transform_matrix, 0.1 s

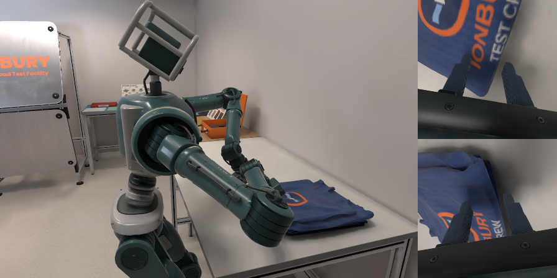R 409 -148 78, 51 12 -85, -86 -4 -52, 44. L 404 14 76, 53 -3 -85, -85 -8 -52, 44. Base. Camera 30 -895 581, 18 94 -28, 98 -19 -1
right matrix: 0.098 -0.856 0.508 0.409 -0.991 -0.040 0.124 -0.148 -0.086 -0.515 -0.853 0.078; gripper: 0.044
left matrix: 0.055 -0.848 0.528 0.404 -0.996 -0.082 -0.028 0.014 0.067 -0.524 -0.849 0.076; gripper: 0.044
base: 0.000 0.000 0.000

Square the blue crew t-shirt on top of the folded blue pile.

right matrix: 0.098 -0.856 0.508 0.402 -0.992 -0.041 0.123 -0.149 -0.085 -0.516 -0.852 0.090
left matrix: 0.056 -0.848 0.528 0.396 -0.996 -0.083 -0.028 0.013 0.067 -0.524 -0.849 0.089
